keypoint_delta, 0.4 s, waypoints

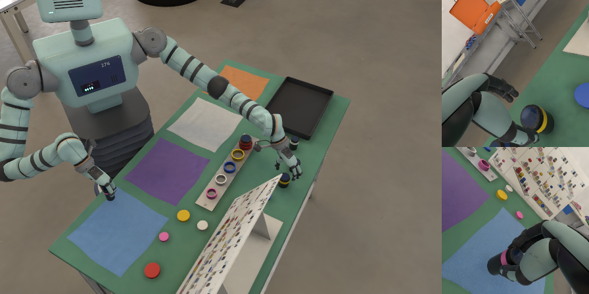R -393 1007 669, 0 100 0, 82 0 -57, 22, tips 12 22 104, 18 57 105, 3 57 105. L 236 1027 757, -1 100 0, -77 -1 64, 59, tips 13 -4 105, 18 -75 106, 4 -76 105. Base. Camera 1103, 0 76 65, 100 0 0

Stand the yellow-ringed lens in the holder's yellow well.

R500500500512500492489500508t503527490i499481493m501491497 L499511500497500503504499497t500500500i500500500m500500500 B500500500
